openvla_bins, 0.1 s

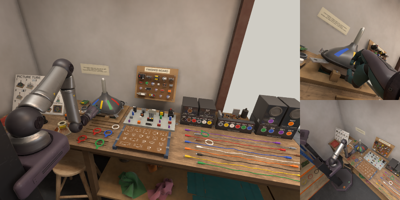R -400 89 1175, 13 19 97, 31 -94 14, 6, tips 17 32 106, 18 62 108, 7 43 73, -10 40 65, -22 39 59. Base. Camera 708, 3 -89 -46

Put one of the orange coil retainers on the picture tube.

128 118 120 111 123 131 15 128 128 128 128 128 128 128 128 128 128 128 128 128 128 128 128 128 128
